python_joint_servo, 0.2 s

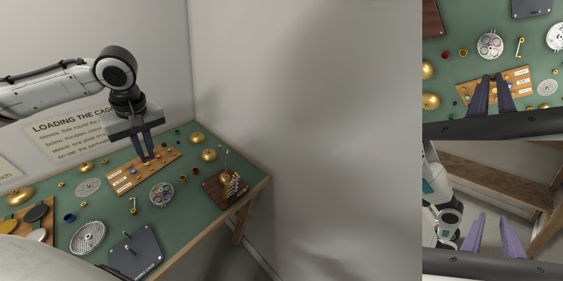R joints -12 59 -43 95 -44 41 -124, 243 -161 703, 13 88 -46, 99 -14 0, 30. L joints 95 69 -79 123 92 -107 114, 379 328 1035, 7 14 -99, -87 50 1, 14. Torso joints 383. Base. Camera 150 31 1362, 72 28 -64, 36 -93 0
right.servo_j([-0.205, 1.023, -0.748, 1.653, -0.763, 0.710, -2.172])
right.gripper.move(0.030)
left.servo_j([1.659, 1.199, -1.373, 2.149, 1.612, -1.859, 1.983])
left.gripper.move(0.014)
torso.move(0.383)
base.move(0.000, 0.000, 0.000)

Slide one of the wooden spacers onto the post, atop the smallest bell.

right.servo_j([-0.206, 1.023, -0.747, 1.654, -0.762, 0.711, -2.172])
left.servo_j([1.685, 0.982, -1.400, 2.037, 1.615, -1.856, 2.090])
left.gripper.move(0.000)
